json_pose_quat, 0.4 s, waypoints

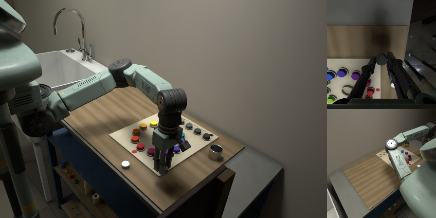R 459 -436 82, -1 -1 -100, -100 0 1, 28. Base. Camera -29 -850 678, 64 58 -51, 71 -70 9
{"arm": {"position": [0.459, -0.436, 0.082], "rotation": [0.005, 0.706, -0.708, 0.001], "gripper": 0.028}, "base": [0.000, 0.000, 0.000]}

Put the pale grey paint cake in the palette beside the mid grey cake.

{"arm": {"position": [0.540, -0.374, 0.086], "rotation": [0.001, 0.706, -0.708, -0.001], "gripper": 0.019}}
